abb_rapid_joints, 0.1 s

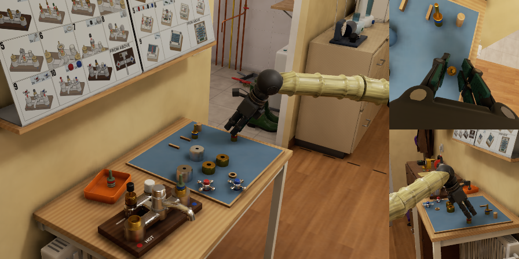R joints 127 79 62 104 77 75 -134, 742 -608 67, 47 -18 -87, -35 -94 0, 30. Torso joints 460. Base. Camera 577 797 781, 19 -87 -46, -97 -23 3
MoveAbsJ [127.0,79.3,61.6,104.4,76.9,74.8,-134.0], vmax, fine, tool0;
g_MoveTo 29.7;
Set_torso [460.3];
Set_base [0.0,0.0,0.0];

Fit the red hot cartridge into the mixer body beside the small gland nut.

MoveAbsJ [126.6,79.2,61.3,104.1,76.6,74.0,-134.0], vmax, fine, tool0;
